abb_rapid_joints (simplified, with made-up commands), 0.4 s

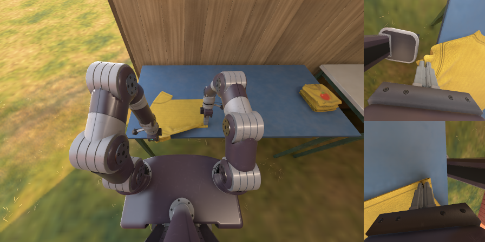R joints -3 48 24 77 2 55 -88, 418 -164 27, -41 0 -91, -91 0 41, 4. L joints -8 11 41 124 3 3 -84, 289 156 58, 0 0 -100, 100 0 0, 4. Torso joints 700. Base. Head 0 60. Camera 9 0 759, 50 0 -87, 0 -100 0
T_ROB_R: MoveAbsJ [-3.1,47.6,24.4,77.0,1.6,54.9,-88.0], v10, fine, tool0;
T_ROB_R: g_MoveTo 3.9;
T_ROB_L: MoveAbsJ [-8.1,11.0,40.8,124.5,2.8,3.5,-84.5], v10, fine, tool0;
T_ROB_L: g_MoveTo 4.4;
Set_torso [699.7];
Set_base [0.0,0.0,0.0];
Set_head [0.0,60.0];

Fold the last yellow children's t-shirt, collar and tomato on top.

T_ROB_R: MoveAbsJ [-3.1,47.7,24.3,77.0,1.6,55.0,-88.0], v10, fine, tool0;
T_ROB_R: g_MoveTo 3.4;
T_ROB_L: MoveAbsJ [-7.7,10.3,36.5,123.9,-1.5,9.1,-81.0], v80, fine, tool0;
T_ROB_L: g_MoveTo 5.7;
Set_base [0.1,0.0,0.0];
